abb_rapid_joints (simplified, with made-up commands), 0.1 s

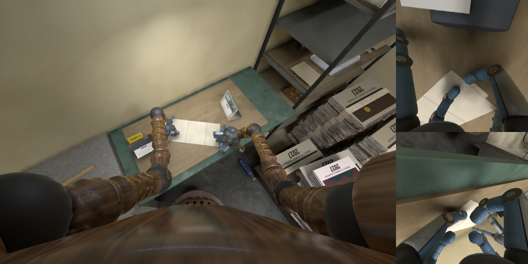R joints 73 15 -84 66 61 -66 -96, 551 -137 21, 9 65 -75, 10 74 66, 10, tips 0 5 175, 34 0 132, 0 34 132, -34 0 132. L joints -47 17 64 68 -11 -78 -111, 594 203 12, -1 -9 -100, 13 99 -9, 21, tips 0 21 163, 146 0 157, 0 -20 163, -144 0 159. Torso joints 736. Camera 95 0 1100, 44 0 -90, 0 -100 0
T_ROB_R: MoveAbsJ [72.5,14.9,-83.7,65.9,61.0,-65.5,-96.0], v10, fine, tool0;
T_ROB_R: g_MoveTo 10.0;
T_ROB_R: Set_thumb [0.0,4.6,174.6];
T_ROB_R: Set_index [34.2,0.2,131.9];
T_ROB_R: Set_middle [-0.2,34.3,132.4];
T_ROB_R: Set_ring [-33.9,0.0,131.9];
T_ROB_L: MoveAbsJ [-46.7,17.4,64.3,67.6,-10.9,-77.5,-111.0], v10, fine, tool0;
T_ROB_L: g_MoveTo 20.7;
T_ROB_L: Set_thumb [0.0,20.6,163.3];
T_ROB_L: Set_index [146.2,0.2,157.4];
T_ROB_L: Set_middle [-0.2,-19.7,162.6];
T_ROB_L: Set_ring [-144.0,0.0,159.4];
Set_torso [736.5];

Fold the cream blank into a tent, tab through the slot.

T_ROB_R: MoveAbsJ [71.1,15.2,-83.3,64.8,61.0,-64.6,-96.0], v60, fine, tool0;
T_ROB_R: g_MoveTo 39.5;
T_ROB_R: Set_thumb [0.0,-24.4,188.6];
T_ROB_R: Set_index [34.3,0.2,131.8];
T_ROB_R: Set_middle [-0.3,34.4,132.3];
T_ROB_R: Set_ring [-34.0,0.0,131.8];
T_ROB_L: MoveAbsJ [-45.4,18.0,64.0,66.1,-11.4,-76.5,-111.6], v60, fine, tool0;
T_ROB_L: g_MoveTo 22.5;
T_ROB_L: Set_thumb [0.0,22.4,164.2];
T_ROB_L: Set_index [146.2,0.7,157.5];
T_ROB_L: Set_middle [-0.2,-20.0,162.8];
T_ROB_L: Set_ring [-147.6,-0.1,155.8];
Set_torso [735.6];
